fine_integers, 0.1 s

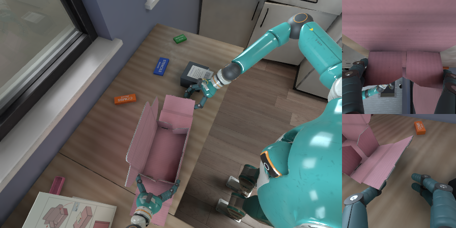R 526 -122 47, 52 54 -66, 69 -72 -5, 54, tips 0 -36 146, 12 35 147, -12 35 147. L 457 252 42, 18 -83 -53, 98 21 1, 126, tips 0 93 134, 12 -72 147, -12 -72 146. Base. Camera 326 319 824, 28 -38 -88, -85 -52 -4
52553,-12183,4724,-24107,-9370,-10562,5412,0,-3637,14558,1152,3466,14663,-1152,3504,14677,45676,25219,4217,14090,17351,-7663,12610,0,9321,13370,1152,-7219,14707,-1151,-7197,14601,0,0,0

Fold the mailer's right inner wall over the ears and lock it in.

52129,-11476,6322,-24297,-5723,-8943,5311,0,-3542,14558,1151,3461,14657,-1152,3471,14673,45661,25155,3614,14206,17313,-7682,12610,0,7181,14477,1151,-5083,15221,-1151,-5561,15075,3,10,0
